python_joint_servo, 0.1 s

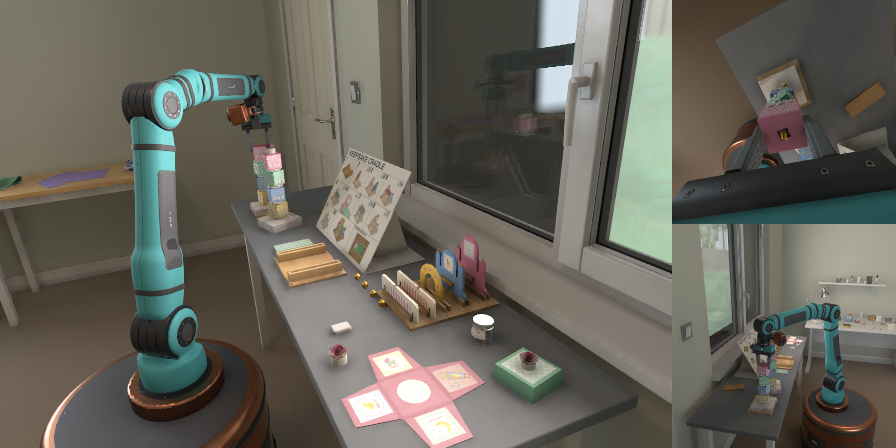R joints -43 9 85 0 86 153, 568 474 259, 0 0 -100, 94 -34 0, 50. Base. Camera 1 -1142 553, 45 82 -35, 86 -50 -7
arm.servo_j([-0.754, 0.161, 1.482, -0.004, 1.493, 2.674])
arm.gripper.move(0.050)
base.move(0.000, 0.000, 0.000)

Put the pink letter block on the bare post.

arm.servo_j([-0.754, 0.162, 1.483, -0.004, 1.492, 2.683])
arm.gripper.move(0.070)
